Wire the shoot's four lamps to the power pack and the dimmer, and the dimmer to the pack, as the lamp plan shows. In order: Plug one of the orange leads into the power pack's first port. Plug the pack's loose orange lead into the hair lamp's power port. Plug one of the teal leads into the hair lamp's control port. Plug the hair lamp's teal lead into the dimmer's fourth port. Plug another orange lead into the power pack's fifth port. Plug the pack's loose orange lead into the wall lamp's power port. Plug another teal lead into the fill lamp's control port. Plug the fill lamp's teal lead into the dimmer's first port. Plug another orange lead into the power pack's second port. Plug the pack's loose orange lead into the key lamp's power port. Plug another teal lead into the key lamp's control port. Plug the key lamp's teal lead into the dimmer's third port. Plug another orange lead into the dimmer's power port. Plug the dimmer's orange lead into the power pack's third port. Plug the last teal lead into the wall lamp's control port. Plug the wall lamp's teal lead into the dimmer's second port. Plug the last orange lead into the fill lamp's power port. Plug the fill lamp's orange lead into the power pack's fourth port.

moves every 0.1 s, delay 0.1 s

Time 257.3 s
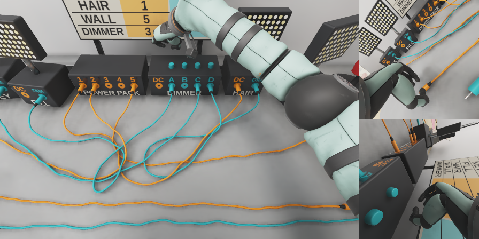C552 R492572377515582556403500526008t515525591i515554591m505536562e556550295 L378597275500600500494500400011t514477591i515444591m506463562e381512191 E500534

L502511498
L501504498
hold
Lt500495500i500504501
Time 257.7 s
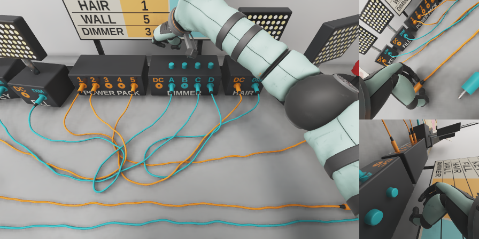C552 R492572377515582556403500526008t515525591i515554591m505536562e556550296 L379602275500600500494500400010t514477590i515445591m506463562e379511196 E500534

hold
Li500504501
Li500504501
Li500504501
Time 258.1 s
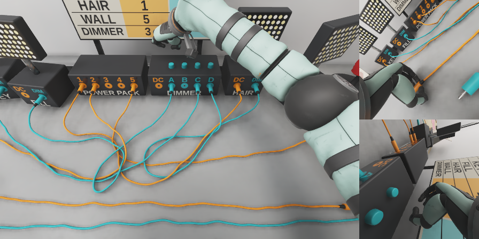C552 R492572377515582555403500526008t515525591i515554591m505536562e556550296 L379602276500600500494500400004t514472590i515449591m506463562e379511196 E500534

Lt501503500i500500501
Lt501495497i501506497m500500499
Lt502486492i503513492m500500497
Lt503480488i504517488
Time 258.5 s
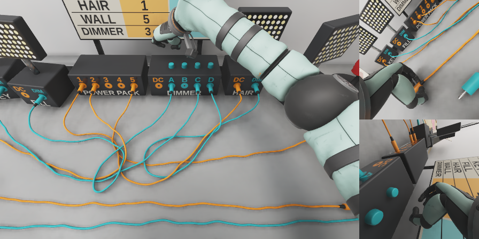C552 R492572377515582556403500526008t515525591i515554591m505536562e556550295 L379602275500600500494500400002t515472589i515452590m506463561e379511196 E500534

R501498498 Li504516490m500500497
Lt503481489i504517489m500500497
Lt503482490
Li504518489m500500497
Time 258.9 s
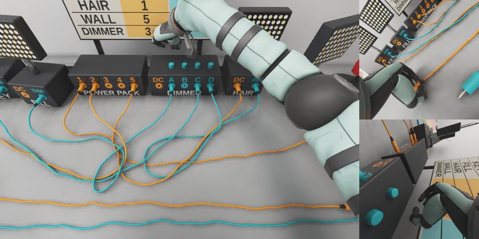C552 R492572377515582556403500526008t515525591i515554591m505536562e556550296 L379602275500600500494500400000t515470588i516452590m506463557e379511196 E500534

hold
hold
R501499499 L500493499i504518488m500500498
R501500499 L500485499
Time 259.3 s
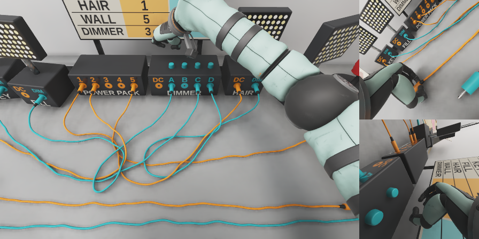C552 R492572377515582556403500526008t515525591i515554591m505536562e556550295 L379602275500600500494500400000t515470589i516452591m506463555e379511196 E500534

R501501498 L502473500500501500500
R501501498 L507464502500503500500
R502500498 L521464510500508500500
R501501498 L535470519500513500500
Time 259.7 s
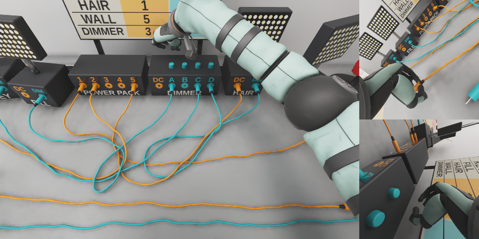C552 R492573377515582556403500526008t515525591i515554591m505536562e556550296 L382590277500600500490500400000t515470589i516452591m506463553e382511189 E500534

R501502499 L544482526500517500500
R501502499 L549493528500519500500
R500501499 L550497528501519499500e480514542
R501501498 L551497528501519499500
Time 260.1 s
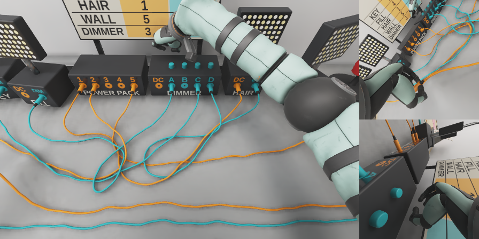C552 R492574377515582556403500526008t515525591i515554591m505536562e556551295 L401584288499600500465499406000t515470589i516452591m506463553e378511198 E500534

R501502498 L551497528501520500500
R501503499 L551497528501520500500
R501504499 L551497529501519499500
R501504498 L551497529501519499500
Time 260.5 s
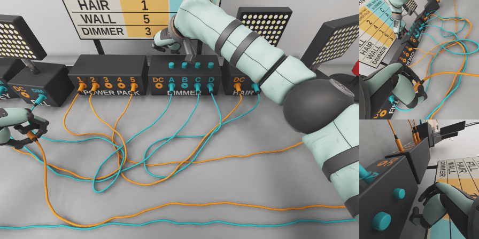C552 R492576377515582556403500526008t515525591i515554591m505536562e556552295 L423583301499600500439500421000t515470589i516452591m506463553e371519219 E500534

R501503498 L551496528501519500500
R501501498 L551496527501519500500
R502501498 L550497528501520500500e520521562
R502501498 L550497528501520500500e528517560
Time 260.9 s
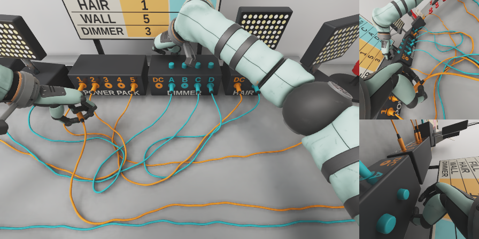C552 R492578377515582556403500526008t515525591i515554591m505536562e557553295 L445582314499600500418500443000t515470589i516452591m506463553e373531246 E500534

R501501498 L551497528501519500500
R501500498 L551497528501519499500i504518486m500499499
R501500498 L550497528501519500500
R501500498 L548497527501518500500
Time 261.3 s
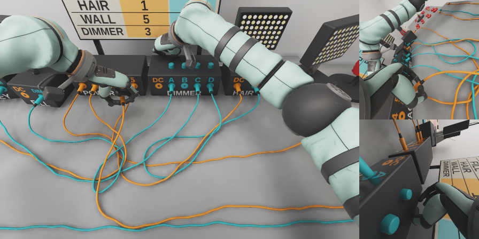C552 R492579377515582556403500526008t515525591i515554591m505536562e557554295 L467581326500600500405500470000t515470589i516452591m506462553e387538271 E500534

R501500498 L541500524501516500500
R501501498 L532505520501513500500
L520513516501508500500
R501502499 L510519513501505500500
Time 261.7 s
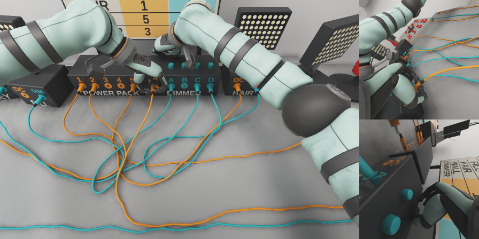C552 R491580377515582556403500526008t514525590i515554591m505536562e556554295 L483583337500600500400500492000t515470589i516452591m506462552e406543286 E500534

R501503499i500500501 L502520510
R501504499 L498517508
Rt501499501 L497511508
R501505499 L499505508
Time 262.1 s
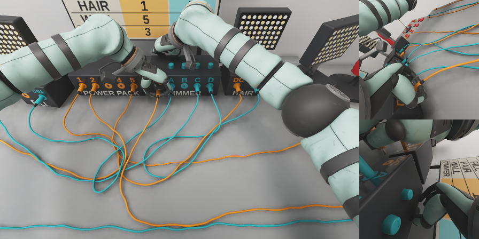C552 R492580377514582556403499526008t514525590i515554591m505536562e556554295 L484591341500600501400500495000t515470589i516452591m506462552e411549289 E500534

L500501505
hold
L500498500501500500500
Ri500500502
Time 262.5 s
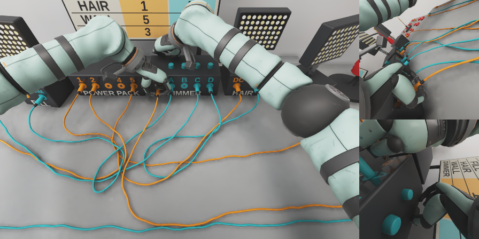C552 R491580377514582556403499526008t514525590i515554591m505536562e556555295 L484592343500600501400500495000t515470589i516452591m506462552e413550290 E500534

Rt502499502 L500499500
L499499502
L499499504
R501506499 L500499504
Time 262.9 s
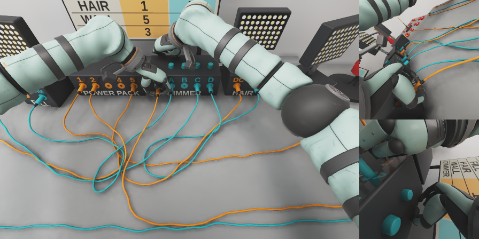C552 R491580377514582556403499526008t514525590i515554591m505536562e556555295 L484592344500600501400500495000t515470589i516452591m506462552e413550290 E500534

L500499504
L500499505
L500499505
Rt503498501 L499499506
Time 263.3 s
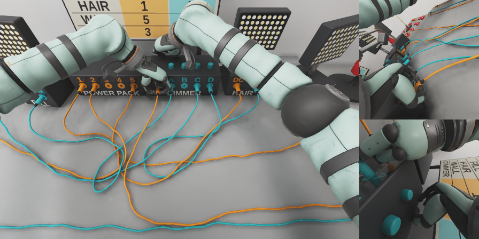C552 R491580377514582556403499526008t514525591i515554592m505536562e556555295 L484592346500600501400500496000t516470589i516452590m506462552e415551291 E500534

L499499507
L499499507
L498499508
L498499508
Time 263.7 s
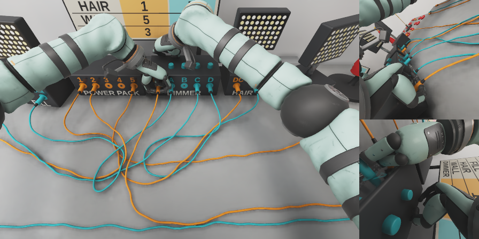C552 R491580378514582556403499526008t514525590i515554592m505536562e556555296 L484593348500600502400500496000t516470589i516452590m506462552e416551292 E500534

L498499507
L498499507
hold
hold
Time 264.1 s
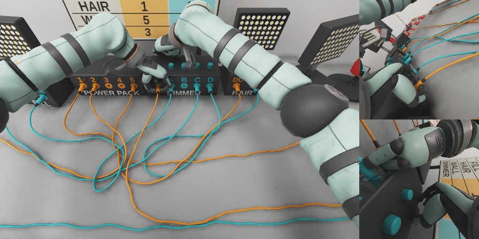C552 R491580378514582556403499526008t515525590i514555592m505536562e556555296 L484593349500600502400500496000t518470589i516452590m506462552e417551293 E500534

R501501499t503496501i500502500 L499499501t499485492i502514491
R501496498500500500500t503495501 L499499498500500500500t500495498i501505498e497496500
R501495498t502495501i500502499 L500499498t500501500i499500500
Lt500502500i499500500
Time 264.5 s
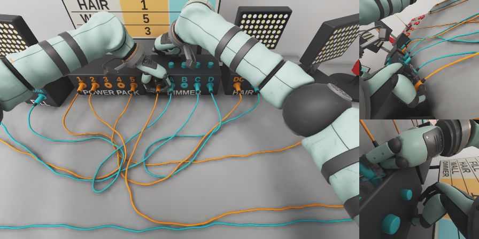C552 R492578376514582556403499526012t517522591i514556592m505536562e557554295 L484592348500600502400500496001t518470589i516451591m506462552e416549291 E500534

Rt499499500 Lt500502500i500499500
Rt498502499 Lt500502500i500498500
Lt500502500i500498499
Rt498502499 Lt500502500i500498499
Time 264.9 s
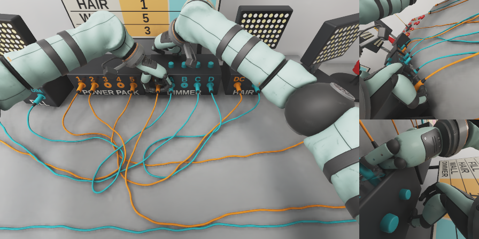C552 R492578376514582556403499526013t516521591i514557591m505536562e557554295 L484592347500600502400500496005t518474589i516449591m506462552e416549290 E500534

Rt499501500 Lt500501500
R501497498 L500497498
R502490495500501501500 L500492497t500499500
R504484489500502501500 L500486495t499500500m500501502
R513485477498508503500 L501482489t498500501i499499501m500501505
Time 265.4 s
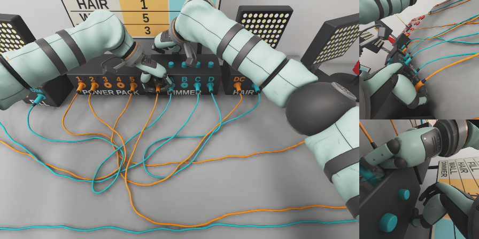C552 R492576375514582556404499526012t514522591i514557591m505536562e558553294 L484591347500600502400500496007t518475589i516448590m506462552e415548290 E500534

R523490465495514506500 L501479484501500500500t497501501m500502506
R531497458493519508500 L502476483502499500500i499499501m500501506
R536503455492522509500 L503473486503497501500m499500505
R539506455491524510500t500503499i500497499e543504487 L504476506506496501500
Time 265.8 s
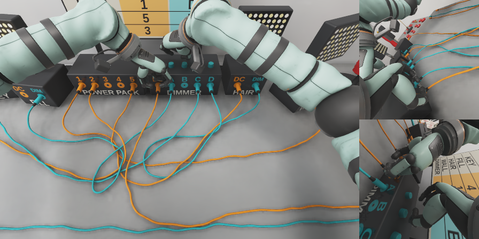C552 R501572362518586548411493545012t514522591i514557591m505536562e574555293 L484582342500600504400500495007t515475590i515447591m506464559e411543288 E500534

R541507457491526510500t500501500i500499500 L505481528508495501500i500499500
R542507459490527511500t500504499i500496499 L505484537509494501500
R543507460490527511500t500499500i500500501 L505485539509494502500m500500501
R544507460490528511500t500499500 L505485540510494502500
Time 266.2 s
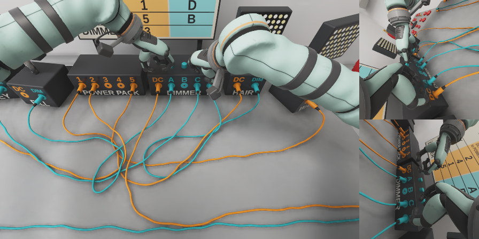C552 R518576343517594530436487576009t514524590i515555591m505536562e593556286 L486573351497599515401499488008t515475590i515446591m505464562e415539290 E500534

R546507461489529511500 L504485539510494501500
R546506465489529511500 L504486535509494501500
R544506469490529511500 L504488531509495501500
R536506477491524509500 L502491524507496501500
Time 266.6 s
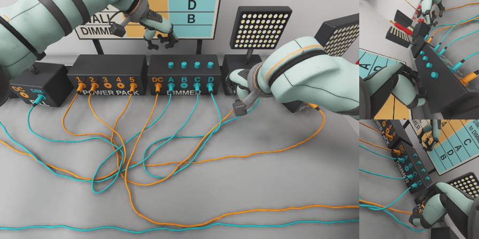C552 R538580325509599511475492596010t514523590i515555592m505536562e610552275 L488567369494596526402499479008t515475590i515445591m505464562e429537294 E500534

R526503485493517506500 L501494515505497501500
R513501492496509503500 L500497507
R503499497
L498499499
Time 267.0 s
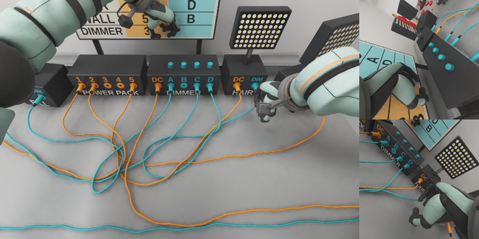C552 R549582318500600501502499600010t514523590i515555592m505536562e618548266 L488565377492594532403500475008t515475590i515445591m505464562e437535295 E500534

hold
hold
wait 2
L498499497
R498499500
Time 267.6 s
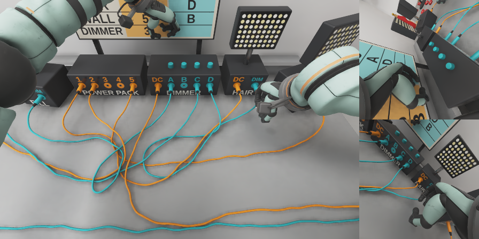C552 R549582318500600500502500600010t514523590i515555592m505536562e618547266 L488565378491594533403500475008t515475590i515445591m505464562e438535295 E500534

L498499497
hold
R499498499
hold
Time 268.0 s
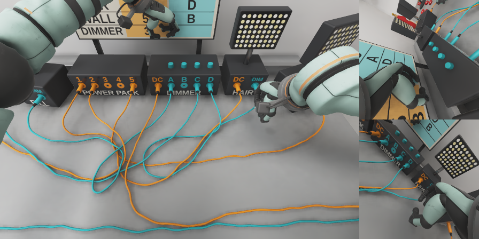C552 R549582318500600500502500600010t514523590i515555592m505536562e618548266 L488565377491594533403500475008t515475590i515445591m505464562e437535295 E500534

B499499500
B494494500
B487485500
B480476500
L504496494501500501500 B473469500
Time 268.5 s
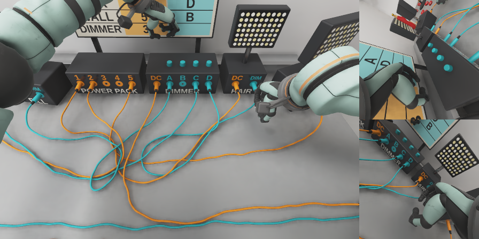C552 R550582318501600500502500600010t514523590i515555592m505536562e619547265 L488565377492594532403500475008t515475590i515445591m505464562e438535293 E500534

B467463500
B462458501
B459454501
B458452500
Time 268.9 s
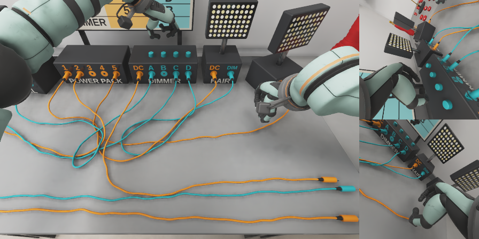C552 R549582318500600500502500600010t514523590i515555592m505536562e618547266 L488565377491594533403500475008t515475590i515445591m505464562e436535294 E500534

B458452500
B459454500
B461456500
B466461500
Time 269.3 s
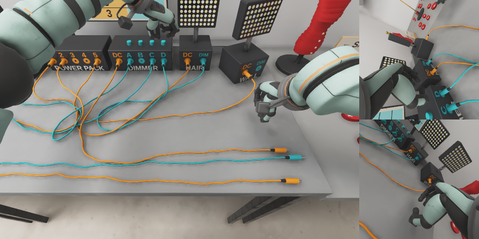C552 R549582318500600500502500600010t514523590i515555592m505536562e617548267 L488565377491594533403500475008t515475590i515445591m505464562e436535295 E500534

B472468500
L497500500 B478475500
B485483500
B493492500
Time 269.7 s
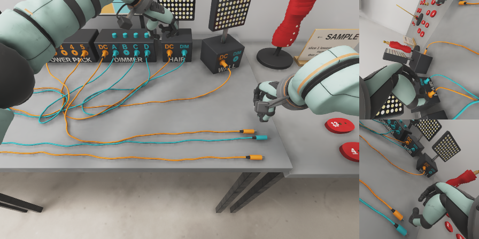C552 R549582319500600500502500600010t514523590i515555592m505536562e616548268 L487565378491594533403500475008t515475590i515445591m505464562e436536296 E500534

hold
hold
hold
hold
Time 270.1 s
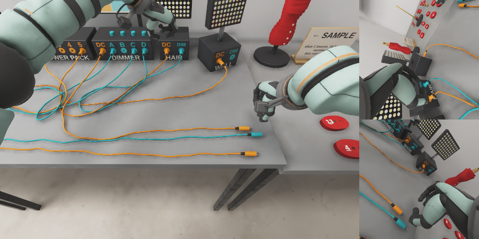C552 R549582319500600500502500600010t514523590i515555592m505536562e617548267 L487565377491594533403500475008t515475590i515445591m505464562e437536295 E500534

hold
hold
hold
R495507499
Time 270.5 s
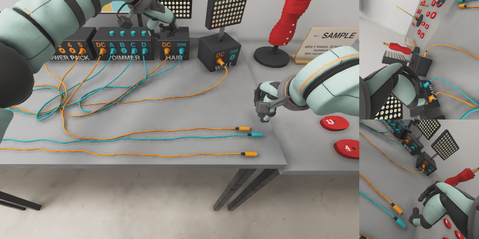C552 R549582318500600500502500600010t514523590i515555592m505536562e617548267 L488565377491594533403500475008t515475590i515445591m505464562e436535295 E500534

R491516499
R488522499
R488525499
R491524498
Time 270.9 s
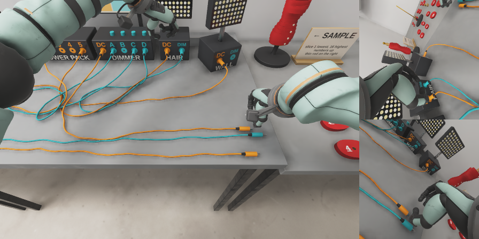C552 R546589318500600500502500600010t514523590i515555592m505536562e616552269 L488565377491594533403500475008t515475590i515445591m505464562e437535295 E500534

R495520498
R497513499
R499508499
R500505500
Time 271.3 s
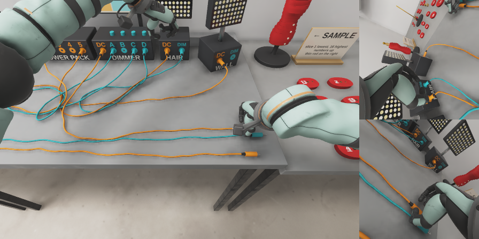C552 R544598318500600500502500600010t514523590i515555592m505536562e614558269 L488565377491594533403500475008t515475590i515445591m505464562e437535295 E500534

R499502502
R499500504
R500500505
R500502503
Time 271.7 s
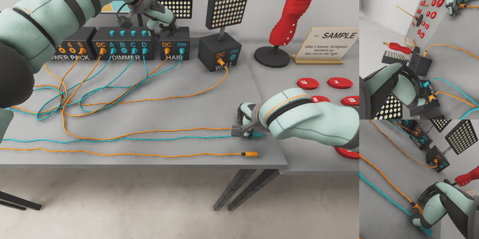C552 R544600320500600500502500600010t514523590i515555592m505536562e613560269 L488565377491594533403500475008t515475590i515445591m505464562e437535295 E500534

R499504500
hold
hold
Rt500503500i500498500
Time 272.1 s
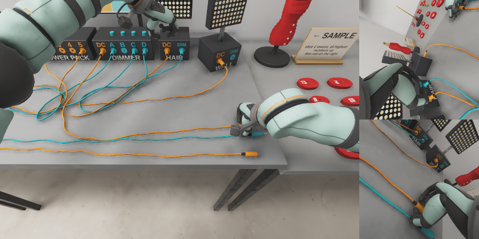C552 R544601321500600500502500600010t514523590i515555591m505536562e613561270 L488565377491594533403500475008t515475590i515445591m505464562e437535295 E500534

Rt500505500i500495500
hold
Ri500496501
Ri500496501
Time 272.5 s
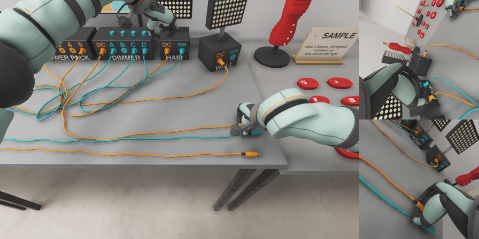C552 R544601321500600500502500600005t514526590i515552591m505536562e613561270 L488565377491594533403500475008t515475590i515445591m505464562e437535295 E500534

Rt500502500i500496500
Rt501502498i501496498
Rt502512494i503488494m500500498
Rt503519489i504482488m500500497
